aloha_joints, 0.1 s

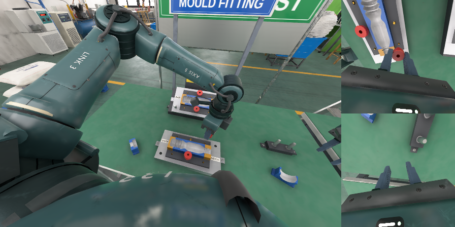R joints 86 63 -91 81 -91 84 77, 501 -421 96, 1 0 -100, 86 51 1, 39. L joints 109 10 -115 100 -74 68 154, 403 -2 117, 0 1 -100, 95 -30 0, 27. Torso joints 418. Base. Head 24 46. Camera 103 34 498, 64 28 -72, 40 -91 0
[1.908, 0.182, -2.003, 1.742, -1.287, 1.178, 2.696, 0.25, 1.498, 1.096, -1.593, 1.410, -1.591, 1.473, 1.349, 0.35, 0.418, 0.000, 0.000, 0.000, 0.417, 0.798]

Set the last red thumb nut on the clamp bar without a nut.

[1.908, 0.182, -2.003, 1.741, -1.286, 1.179, 2.696, 0.15, 1.498, 1.097, -1.593, 1.412, -1.592, 1.472, 1.350, 0.35, 0.418, -0.002, 0.003, 0.080, 0.417, 0.798]
